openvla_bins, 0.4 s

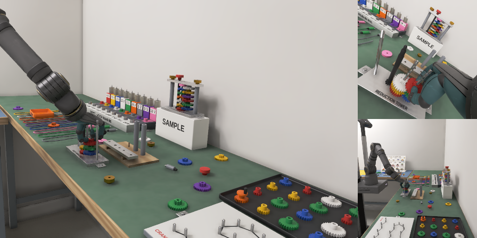R -260 69 911, -16 88 44, 84 -11 53, 6, tips 15 25 90, 15 51 92, 6 37 56. Base. Camera 333, 7 -97 -22

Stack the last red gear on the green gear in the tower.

129 105 122 128 128 128 40 128 124 128 128 132 128 128 128 128 128 128 128
